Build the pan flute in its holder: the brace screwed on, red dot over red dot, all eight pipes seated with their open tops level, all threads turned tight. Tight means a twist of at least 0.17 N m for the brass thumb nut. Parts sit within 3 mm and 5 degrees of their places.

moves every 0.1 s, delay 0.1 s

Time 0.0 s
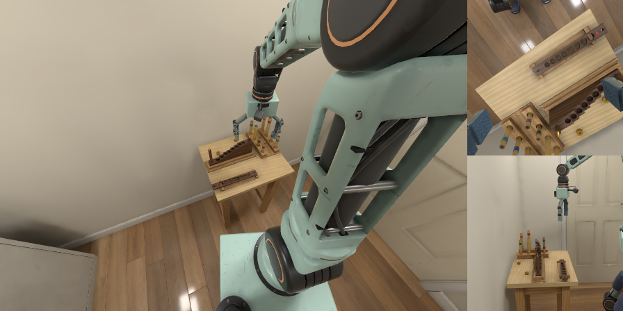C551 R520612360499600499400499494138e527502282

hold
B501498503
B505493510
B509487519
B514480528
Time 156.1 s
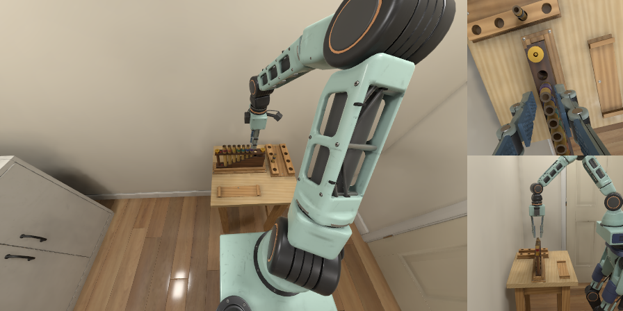C551 R523636377500600501504501400028e544514309

R533504506
R541511507
R543516507
R542521507
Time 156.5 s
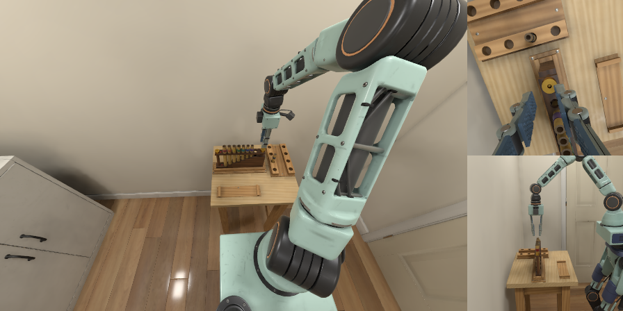C551 R539639380500600500504500400028e551517311

R539526506500499499500
R532530506
R523532504
R513527502
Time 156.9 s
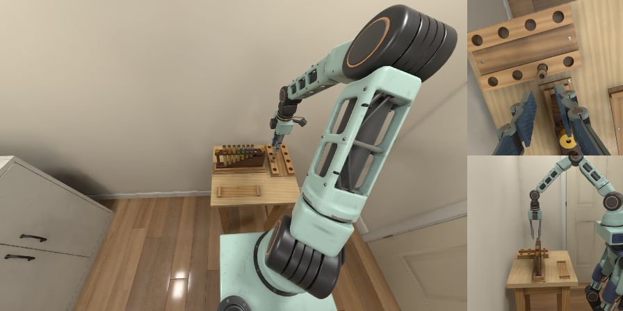C551 R553652383500600500505500400028e558524317

R506519501
R501509500
hold
R500500500
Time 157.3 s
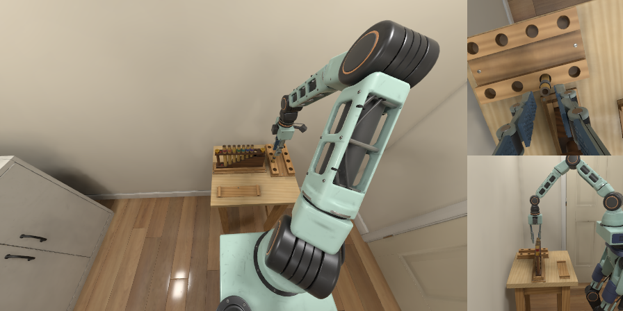C551 R555657383500600500505500400028e559527319

hold
R500502500
R500509500
R500516500
R500518501
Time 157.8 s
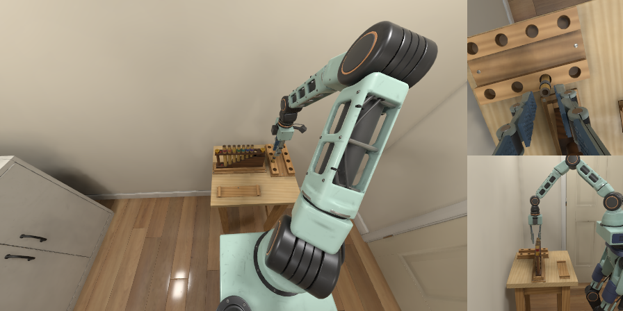C551 R555660383500600500505500400028e560529321

R500515500
R500509499
R500503500
hold
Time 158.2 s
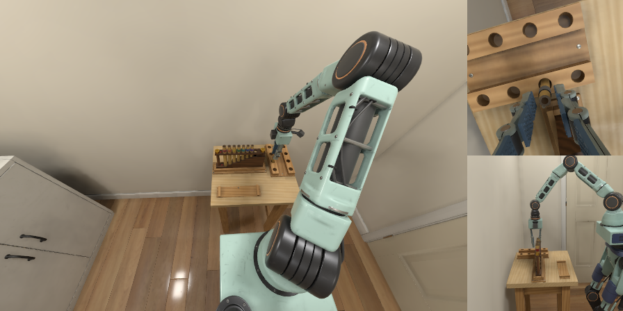C551 R555665383500600500505500400028e560531323

R500500500499500500479
hold
hold
hold
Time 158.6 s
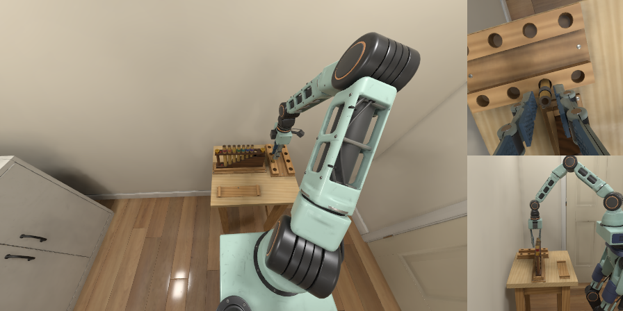C551 R555665383500600499505499400017e560532324

hold
hold
hold
hold
R500489500
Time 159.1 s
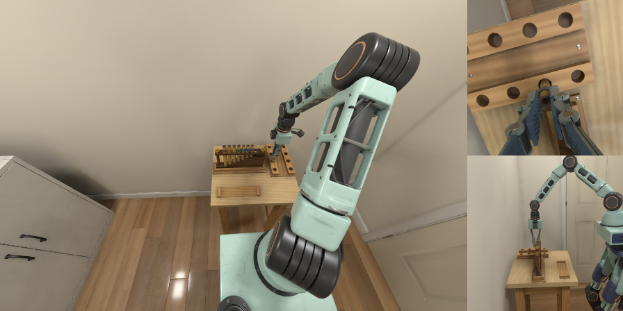C551 R555665383500600499505499400014e560532324

R500476500
R499463500
R498456500
R496451499
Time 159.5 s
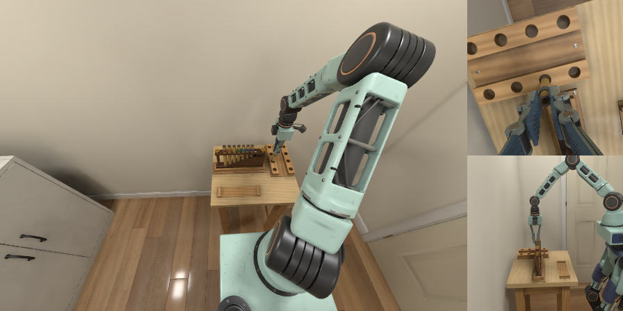C551 R554653383500600500505500400014e558524317

R491450498
R485453497500501500500
R479456496
R471466495
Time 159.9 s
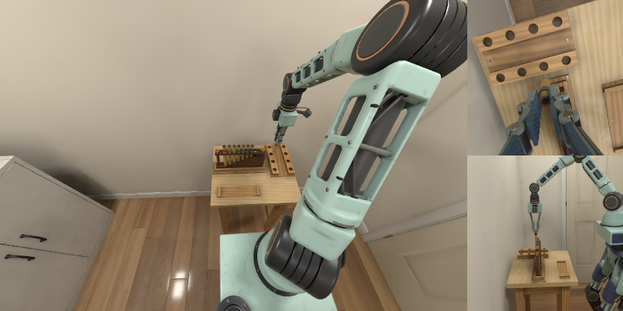C551 R550632382501600500504500400014e553515307

R464477494
R460490493
R460500492
R468506494500500501500
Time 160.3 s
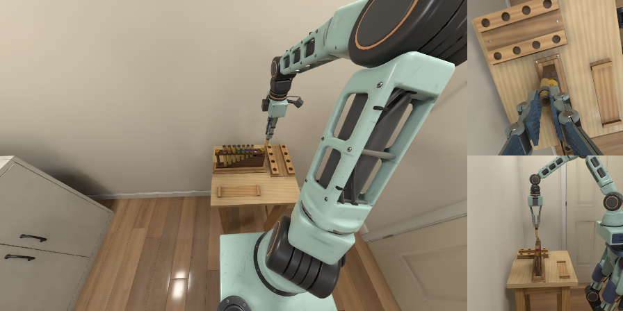C551 R534624379501600500504500400014e545511304

R479507496
R490504498
R497502499
hold
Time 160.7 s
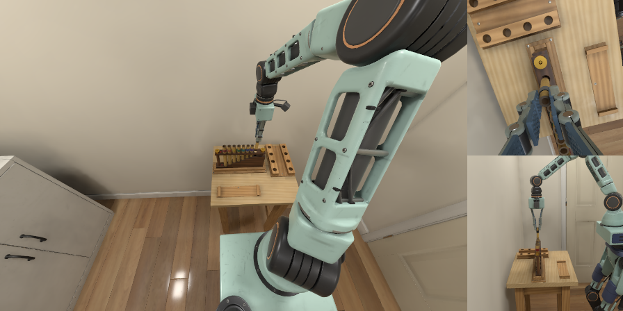C551 R526626377500600500504500400014e544511304

hold
R500506500e505503503
R500511500
R501514500
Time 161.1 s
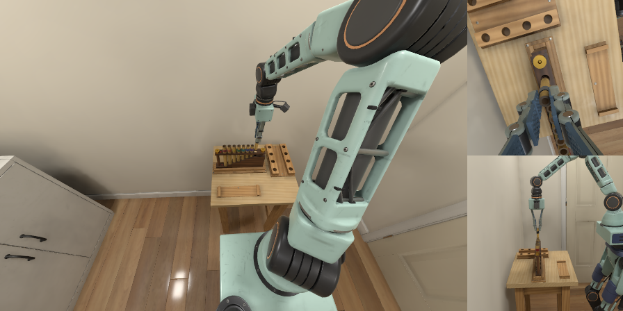C551 R526628377500600500504500400014e545512305

R500514500
R500516500
R500519500
R500522500
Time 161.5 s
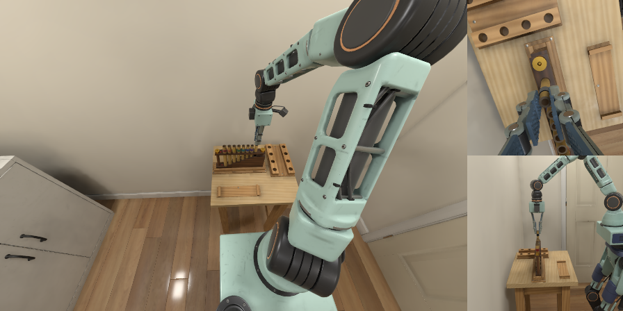C551 R526634378500600501504500400014e546514309

R500519500
R500517499
R500517499
R500517500
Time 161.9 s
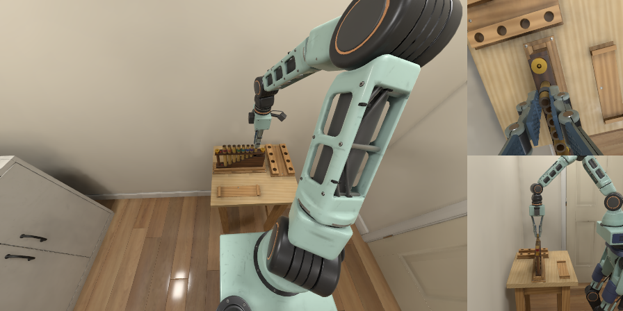C551 R526638378500600501504501400014e546515311

R500515500
R500514500
R500515500
R500514500
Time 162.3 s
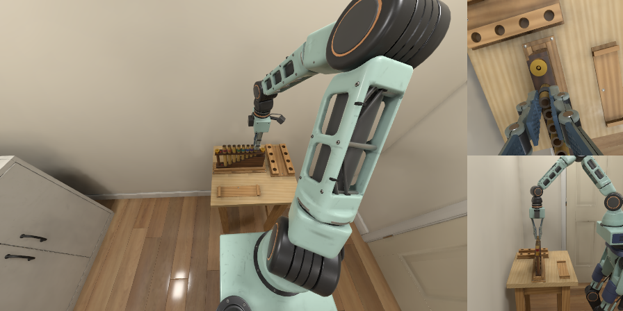C551 R526641378500600500504500400014e546517313

R500514499
hold
hold
R500506500
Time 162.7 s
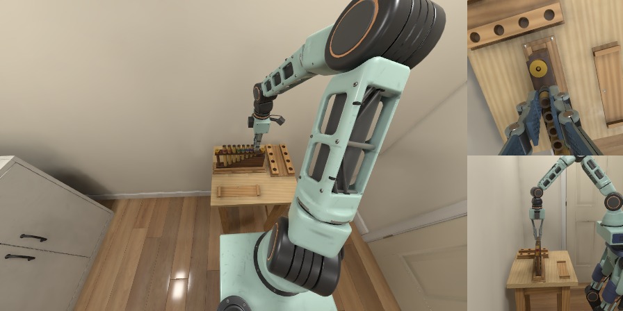C551 R526642378500600501504501400014e546517313

R500501499
R500499499
R500498500499500500514
hold
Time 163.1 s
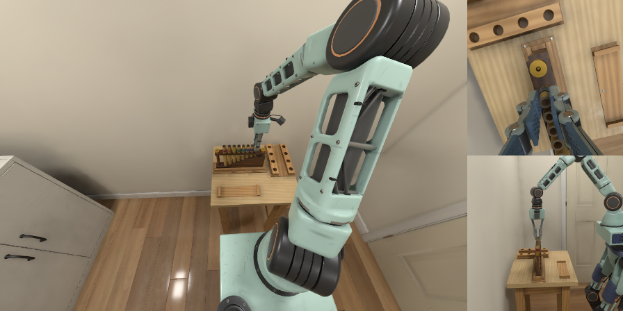C551 R526642377500600500504500400014e546517312

hold
hold
hold
hold
R500491500
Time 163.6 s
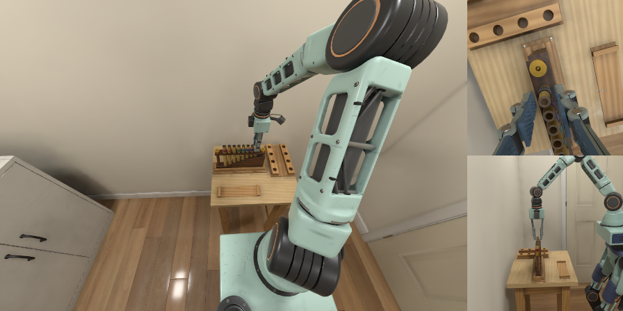C551 R526642377500600499504499400028e546517312

R500480499500500500540
R501469494501500500540
R502463488500500500540
R503462480500500500540
